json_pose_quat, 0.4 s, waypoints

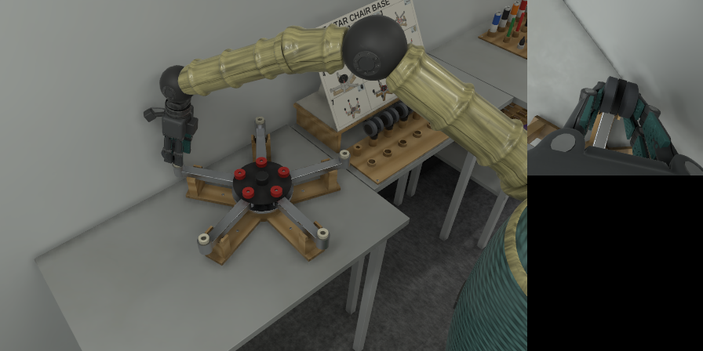R 976 -21 144, 17 6 -98, 31 -95 0, 41. Camera 192 629 1033, 43 -56 -71, -82 -57 -4
{"arm": {"position": [0.976, -0.021, 0.144], "rotation": [0.016, -0.983, -0.158, -0.091], "gripper": 0.041}}

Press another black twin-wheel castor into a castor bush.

{"arm": {"position": [0.977, -0.022, 0.147], "rotation": [0.017, -0.984, -0.154, -0.085], "gripper": 0.056}}
